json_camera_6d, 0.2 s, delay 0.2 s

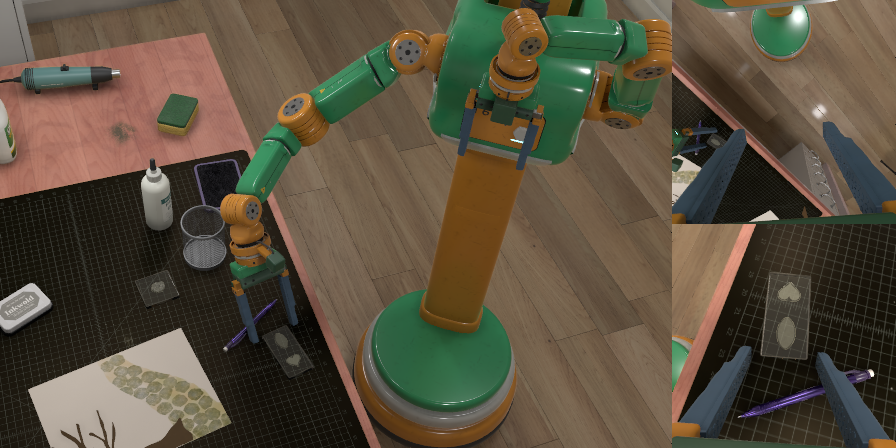R -112 182 1622, 21 90 38, -85 36 -38, 68. L 240 -107 1406, -6 65 76, 96 25 -14, 80. Camera 1371, 6 -65 -76
{"right": {"position": [-0.112, 0.182, 1.622], "rotation": [0.477, 0.244, -0.845, -0.854, 0.357, -0.379], "gripper": 0.068}, "left": {"position": [0.240, -0.107, 1.406], "rotation": [0.281, -0.717, 0.638, 0.958, 0.253, -0.137], "gripper": 0.080}}

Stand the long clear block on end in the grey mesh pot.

{"right": {"position": [-0.112, 0.181, 1.623], "rotation": [0.479, 0.242, -0.844, -0.854, 0.353, -0.383], "gripper": 0.027}, "left": {"position": [0.240, -0.107, 1.406], "rotation": [0.281, -0.717, 0.638, 0.958, 0.254, -0.136], "gripper": 0.080}}
